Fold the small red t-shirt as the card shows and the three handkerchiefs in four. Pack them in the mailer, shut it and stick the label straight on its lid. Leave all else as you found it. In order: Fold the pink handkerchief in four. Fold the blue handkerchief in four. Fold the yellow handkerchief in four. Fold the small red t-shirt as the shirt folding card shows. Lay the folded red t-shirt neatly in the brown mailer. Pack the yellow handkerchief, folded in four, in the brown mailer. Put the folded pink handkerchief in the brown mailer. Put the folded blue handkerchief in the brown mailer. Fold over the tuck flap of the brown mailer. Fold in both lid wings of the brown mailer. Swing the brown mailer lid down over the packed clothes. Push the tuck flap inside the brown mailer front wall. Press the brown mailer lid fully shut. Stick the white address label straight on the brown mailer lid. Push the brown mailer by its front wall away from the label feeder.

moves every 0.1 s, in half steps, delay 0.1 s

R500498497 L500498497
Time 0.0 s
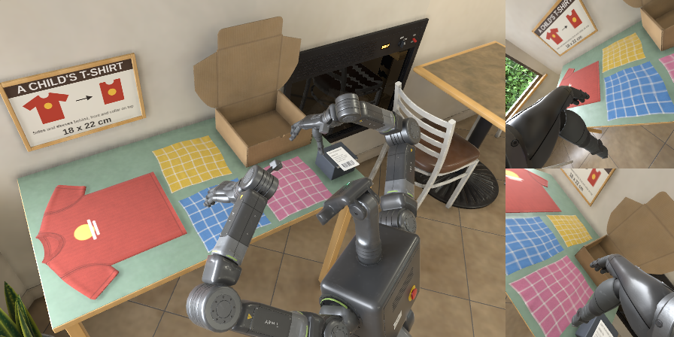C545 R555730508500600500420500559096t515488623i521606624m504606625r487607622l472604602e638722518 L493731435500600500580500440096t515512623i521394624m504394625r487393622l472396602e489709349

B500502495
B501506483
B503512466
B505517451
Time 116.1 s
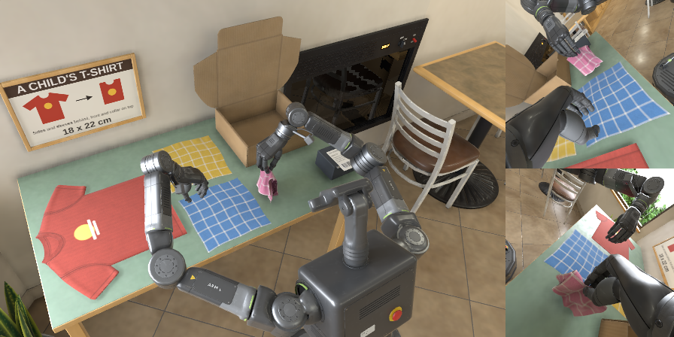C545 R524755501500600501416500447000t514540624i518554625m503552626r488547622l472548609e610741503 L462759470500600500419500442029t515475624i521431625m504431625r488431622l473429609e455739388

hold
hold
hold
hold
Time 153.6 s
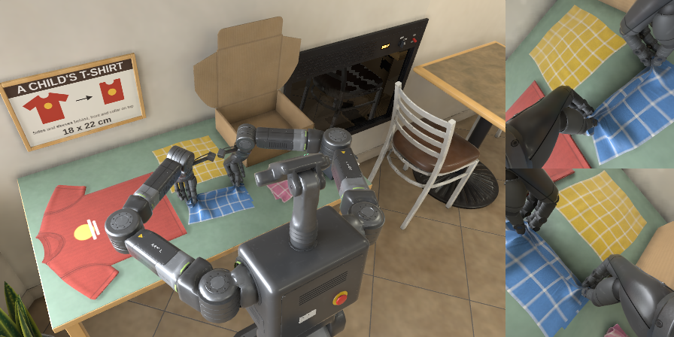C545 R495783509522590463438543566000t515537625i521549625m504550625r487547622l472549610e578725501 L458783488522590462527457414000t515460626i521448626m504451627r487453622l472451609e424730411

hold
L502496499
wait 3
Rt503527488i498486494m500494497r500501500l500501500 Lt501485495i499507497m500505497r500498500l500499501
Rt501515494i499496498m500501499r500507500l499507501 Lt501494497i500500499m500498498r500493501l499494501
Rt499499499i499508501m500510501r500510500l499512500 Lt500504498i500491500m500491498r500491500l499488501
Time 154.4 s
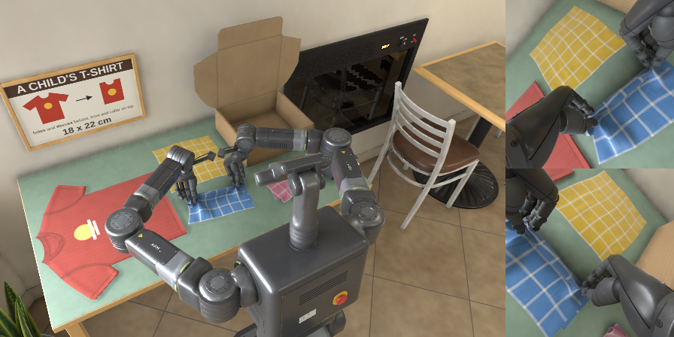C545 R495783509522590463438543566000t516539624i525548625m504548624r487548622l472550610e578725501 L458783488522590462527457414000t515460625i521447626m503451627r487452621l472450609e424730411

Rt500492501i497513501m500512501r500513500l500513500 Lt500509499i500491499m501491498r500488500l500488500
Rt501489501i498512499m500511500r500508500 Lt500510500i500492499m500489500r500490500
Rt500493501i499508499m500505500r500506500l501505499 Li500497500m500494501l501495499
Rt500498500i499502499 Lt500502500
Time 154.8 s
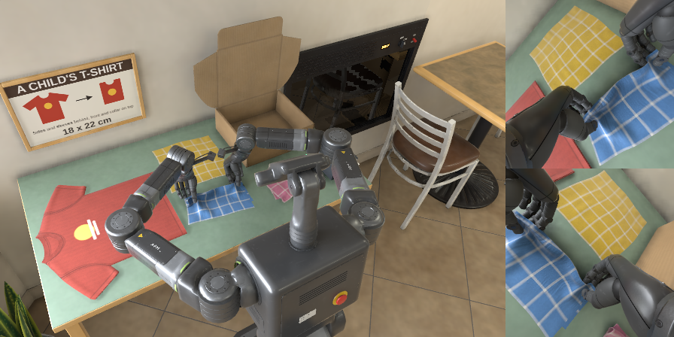C545 R495783509522590463438543566015t515532624i521561625m504562625r487561622l472563610e578725501 L458783488522590462527457414014t515468624i521438625m504439625r487439622l472437610e424730411

Rr500501500
Ri500499500
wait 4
L500500497
hold
hold
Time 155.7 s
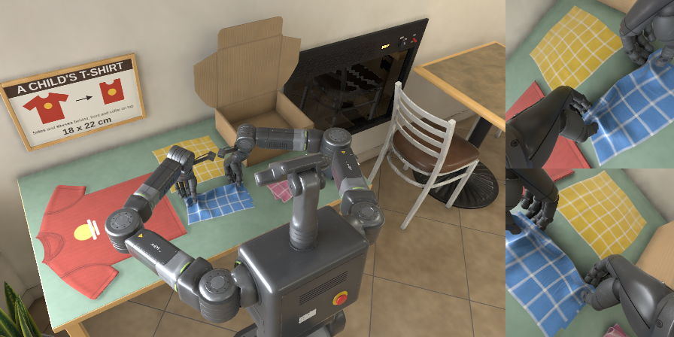C545 R495783509522590463438543566016t515531624i521562625m504563625r487562622l473565609e578725501 L458783488522590462527457414016t515469624i521438626m504438625r487437622l472435609e424730411

hold
R498498501i500501500r500501500 L500496503i500499500m500499500r500499500
R497496505t500499500i500502500m500501500r500502500l500502500 L497496505t500501501i500498500r500498500l500499500
R495496507 L495496507
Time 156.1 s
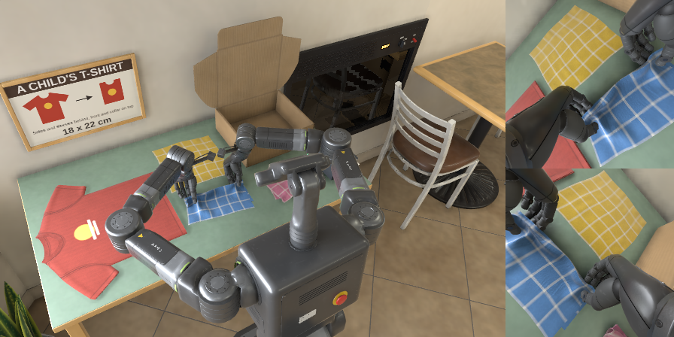C545 R494783510522590463438543566017t515531624i521563625m504563625r487563622l473565609e578725501 L458783488522590462527457414017t515469624i521437626m504437625r487436622l472435609e424730411

R495496507t500498500i500502500m500502500r500502500l500502500 L495496507t500502500i500498500m500498500r500498500l500498500
R495496510t500498500m500502500 L497496508l500498500
R495494510t500497500i500502500m500503500r500502500l500502500 L497494508
R495494507r500502500 L495492507t500502500i500498500m500498500r500498500l500498500
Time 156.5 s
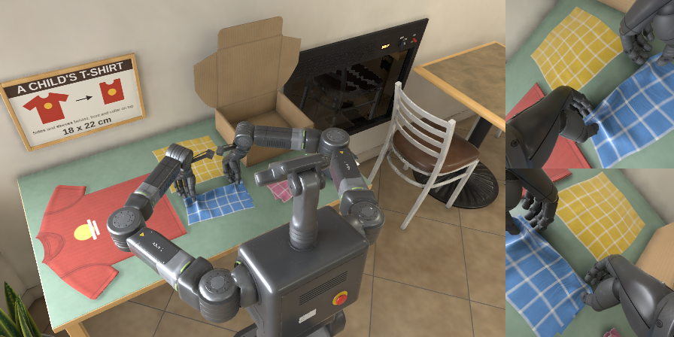C545 R493783512522590463438543566022t515529624i521565625m504565625r487566622l472567609e576725501 L457782490522590462527457414021t515471624i521435626m504435625r487435622l472433609e425730413

R495492507t500498500i500502500m500502500r500502500l500502500 L494492508t500502500m500498500l500498500
R495490507501500502500 L495490507503502500500t500502500i500498500m500498500r500498500l500498500
R497486505505500503500t500498500i500502500m500502500r500502500l500502500 L497486505508504501500t500502500i500498500m500498500r500498500l500498500
R500478506510500505500m500501500 L495480504513506502500
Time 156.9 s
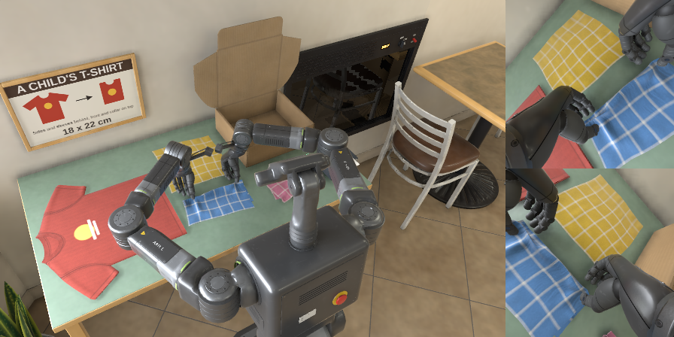C545 R492781514521591464438541567026t515527624i521567625m504567625r487568622l472570609e575724501 L455780492521591464525459412025t514473624i521433626m504433625r487432622l472430609e425729413

R501470504511500506500t500498500i500502500m500502500r500502500l500502500 L495476504514508504500t501502500i500498500m500498500r500498500l500498500
R501464504512500508500m500501500 L495470504514510504500
R502460506512502508500t500498500i500502500m500502500r500502500l500502500 L494468502514510504500t500502500i500498500m500498500r500498500l500498500
R504458507512502508500m500501500r500501500 L497468500514510504500
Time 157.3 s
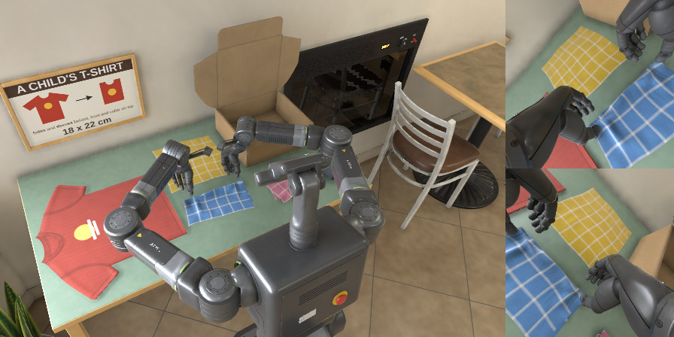C545 R492775516516595472436532570030t515525624i521569625m504569625r487570622l472572609e579721501 L454775494517595472520469407029t515475624i521431626m504431626r487430622l472428609e423728410

R502456506512500508500m500501500r500501500 L499470498514512504500t500502500l500498500e488486484
R505456506511494506500 L500474497514520504500
R507456508508492506500t500499500i500501500m500501500r500501500l500501500 L505478496513530502500t500502500i500499500m500499500r500499500
R509458511508490506500e520478499 L509478492511536501500
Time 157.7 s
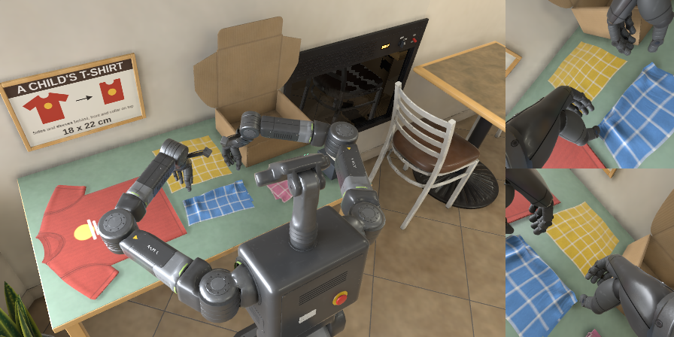C545 R493765518512597480433523571032t515524624i521570625m504570625r487571622l472573609e582718501 L454770494510597480506479402032t515477624i521430626m504430626r487429622l472427609e421726407

R513460512508490506500t500498500i500501500m500502500r500501500l500502500e523482499 L512478490511536501500i500499500m500498500r500499500l500499500
R517458514509490508500m500501500r500501500 L514480488511536501500t500501500m500499500
R517458514508490506500i500501500m500501500r500501500 L517482486511534501500t500501500i500499500m500499500r500499500l500499500
R519458515508490506500r500501500 L518482484511532501500
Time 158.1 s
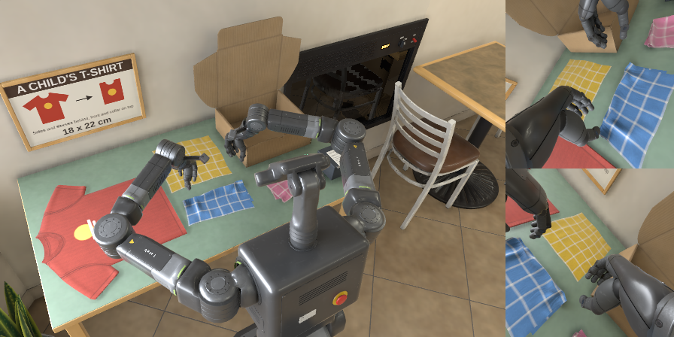C545 R495757521508599487427515567035t514522624i521571625m504572625r487572622l472574609e588715501 L456766492505599486480487403035t515478624i521429626m504428626r487428622l472426609e419727403

R522458516508490506500t501499500i500501500m500501500r500501500l500501500 L520482483510532499500t500501500i500499500m500499500r500499500l501499500
R522460516508492506500 L520484483508532501500
R522460516507492505500t500498500i500501500m500501500r500501500l500501500 L522486483508530501500t500502500i500499500m500499500r500499499l500499500
R522464516507492505500t500499500 L521486482508526501500
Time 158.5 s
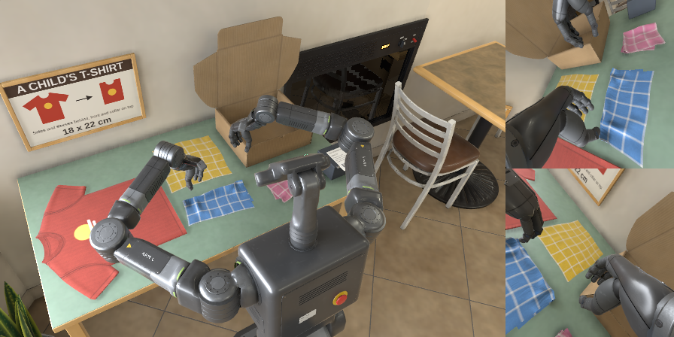C545 R500749525505600493422508562037t515521624i521573625m504573625r487573622l472575609e593713501 L460763489502600492458494409037t515479624i521428626m504427626r487427622l473425609e418728401

R522464516507494505500t500499500i500501500m500501500r500501500l500501500 L521488482508526501500i500499500r500499500l500499500
R519466513505494503500 L520490483507524499500
R519470513504494505500t500499500i500501500 L520490483506522500500i500499500m500499500l500499500
R519474513504494505500 L518492484506518500500r501499500
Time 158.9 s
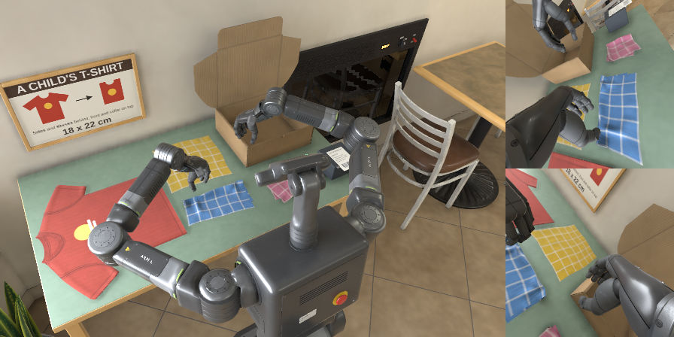C545 R504742529502600497419503559039t515520624i521574625m504574625r487574622l472576609e598712500 L464761486501600498443498418038t515480624i521426626m504427626r487426622l473424609e417729399

R516476510505496503500 L517492486506516500500
R510484505e507490496 Le497496497
hold
L500498497
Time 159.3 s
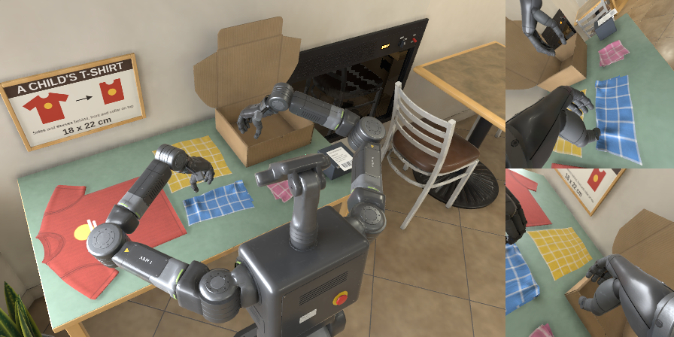C545 R506739531500600500418500557039t515520624i521574625m504574625r487574622l472576609e600710499 L467760484500600500437500422039t515480624i521426626m504426626r488425622l472424609e416729399

R500498497 L500498497500500500500
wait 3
R502498496
hold
R500498497
hold
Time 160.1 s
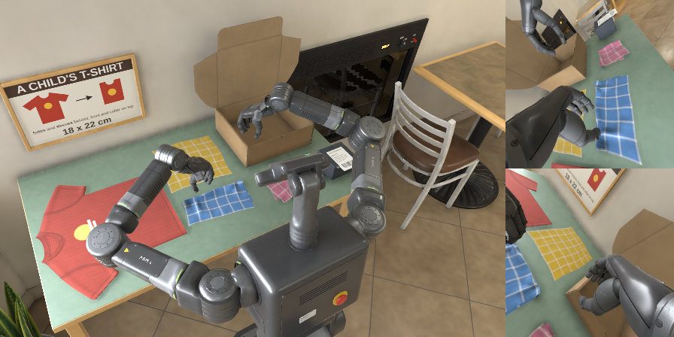C545 R506739531500600500418500557039t515520624i521574625m504574625r487574622l472576609e600710499 L466760484500600500437500422039t515480624i521426626m504426626r488425622l472424609e416729398

hold
L511500501500506500500
L521502503500514500500r500501500
L528506505500518500500
L529512506500520500500
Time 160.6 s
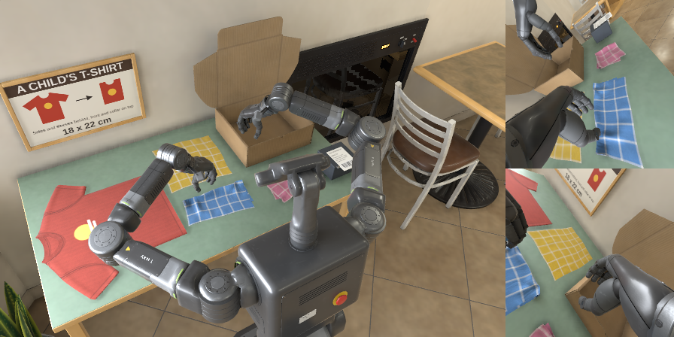C545 R506739531500600500418500557039t515520624i521574625m504574625r487574622l472576609e600710499 L470761485500600500431500428039t515480624i521426626m504426626r488426622l472424609e418730401

L531520505500524500500
L531526505500526500500
L528532505502526499500
L524538503502526499500t500499500i500501499m500501499l500501500
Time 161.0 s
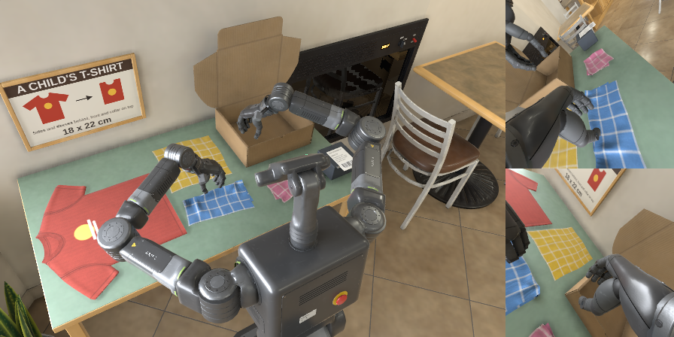C545 R506739531500600500418500557039t515520624i521574625m504574625r487574622l472576609e600710499 L476767487500600500419500442039t515480624i521426626m504426626r488426622l472424609e421734407

L520542501500526500500
L517542501500526500500i500501500m500501500
L511544501501518502500
L508546501501508502500e510518505
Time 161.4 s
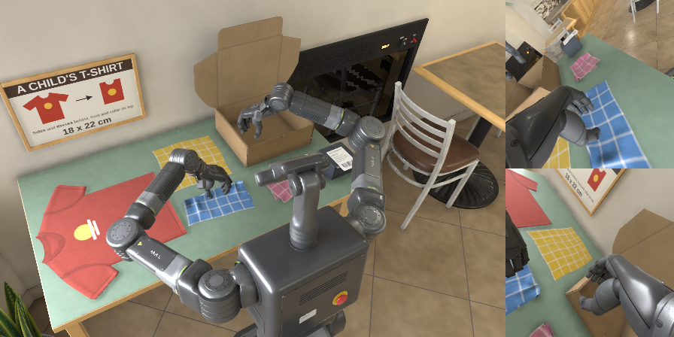C545 R506739531500600500418500557039t515520624i521574625m504574625r487574622l472576609e600710499 L480777487500600500410500457037t515479624i521427625m504427625r488426622l472425609e425740410

L506544500e506516500
L503538497500502500500e506518500
L500524497e503514500
hold
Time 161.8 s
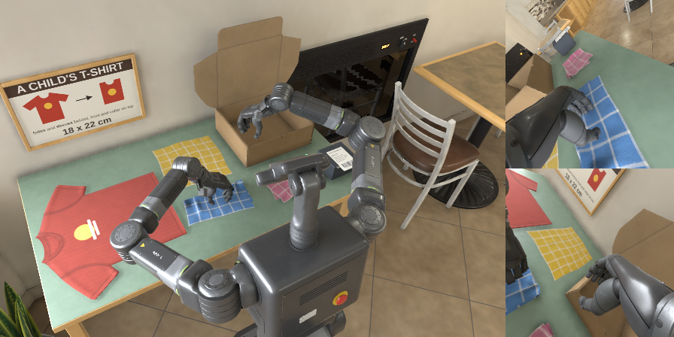C545 R506739531500600500418500557039t515520624i521574625m504574625r487574622l472576609e600710499 L481785488500600500409500459037t515479624i521427625m504427625r488426622l472425609e426743410

hold
hold
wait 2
L500500497
L500502497
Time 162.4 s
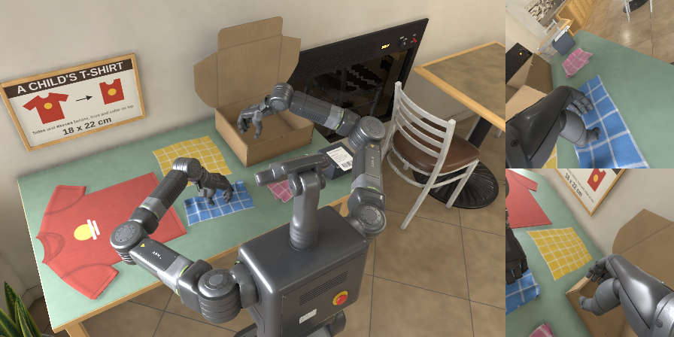C545 R506739531500600500418500557039t515520624i521574625m504574625r487574622l472576609e600710499 L481785488500600500409500459037t515479624i521427625m504427625r488426622l472425609e426743410

L500504497
L500504500
L500504500
L500506497
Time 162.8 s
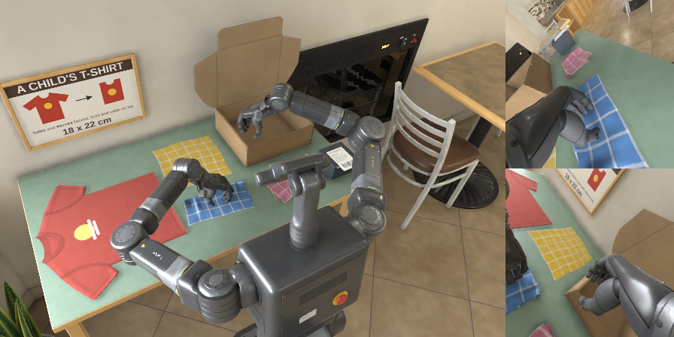C545 R506739531500600500418500557039t515520624i521574625m504574625r487574622l472576609e600710499 L481786488500600500409500459037t515479624i521428625m504427625r488426622l472425609e426743410

Li500499500
L500504497
Lt501500500m501499500
hold
Li500498500
hold
Lt501498500i500501500m500502500r500503500l500503500
Lt500496500i500503500m500504500r500505500l500506500
Lr500505500
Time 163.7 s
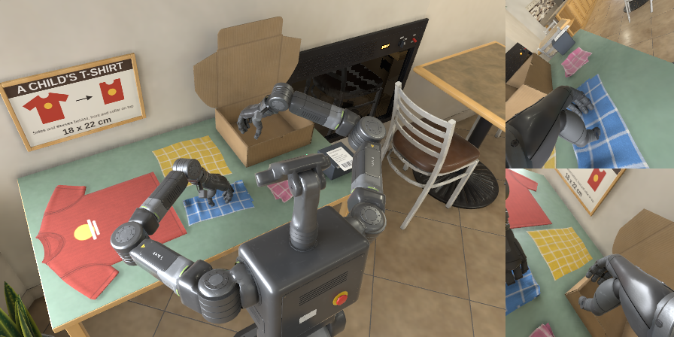C545 R506739531500600500418500557039t515520624i521574625m504574625r487574622l472576609e600710499 L481786488500600500409500459036t515479624i521428625m505428625r488428622l472426609e426743410

Lt500496500i500504500m499504500r500505500l500505500
Lt500496500m499504500r500505500l500505500
Lt500496500i500503500m500504500r500505500l500505500
Lt500496500i500503500m500504500r500505500l500505500
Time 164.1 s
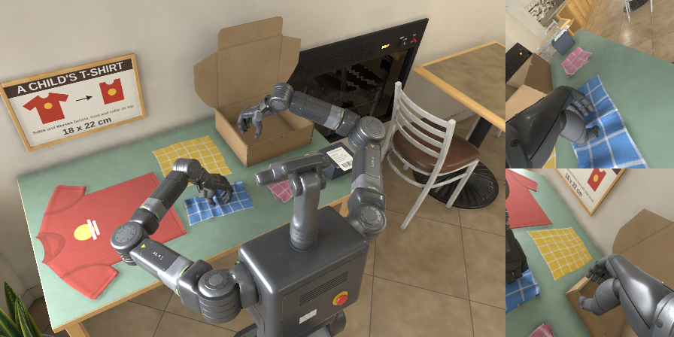C545 R506739531500600500418500557039t515520624i521574625m504574625r487574622l472576609e600710499 L481786488500600500409500459028t515475624i521432625m504433625r488434622l472433609e426743410

Lt500496500i500503500m500504500r500505500l500505500
Lt501495500i500503500m500504500r500505500l500505500
Lt501495500i500503500m500504500r500505500l501505500
Lt501495500i500503500m500504500r500505500l501505500
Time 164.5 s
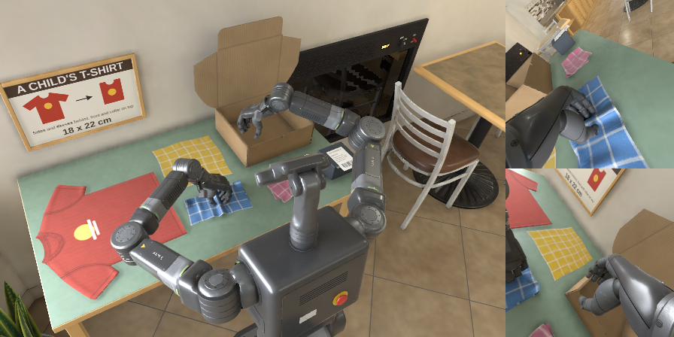C545 R506739531500600500418500557039t515520624i521574625m504574625r487574622l472576609e600710499 L481786488500600500409500459020t515471624i521436625m504438625r488441622l472440609e426743410

Lt500495500i500503500m500504500r500505500l500505500
Lt500495500i500503501m500504501r500505500l500504500
L500502497t500494500i500503501m500504501r500505500l500505500
Lt500494500i500504500m500505500r500505500l500505500
